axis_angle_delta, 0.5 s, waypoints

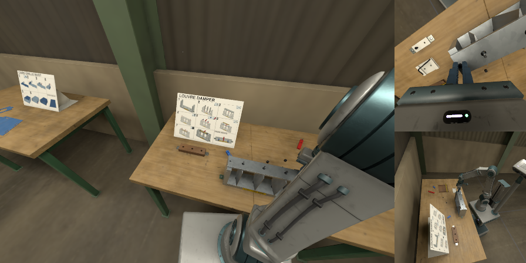R 288 -268 176, 0 1 -100, 60 80 0, 8. Base. Camera 6 153 680, 72 3 -69, 4 -100 0

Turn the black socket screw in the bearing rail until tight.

position: 0.0 0.0 0.1; gripper: 2.6
